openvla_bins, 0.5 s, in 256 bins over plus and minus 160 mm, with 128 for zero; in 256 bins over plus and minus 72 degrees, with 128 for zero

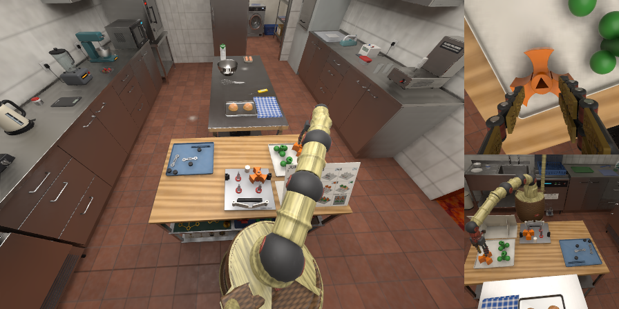R 541 -97 1164, 1 62 78, -96 -23 19, 50. Base. Camera 1793, 0 -62 -78

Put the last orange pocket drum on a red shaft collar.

128 130 128 128 128 128 96 128 128 128
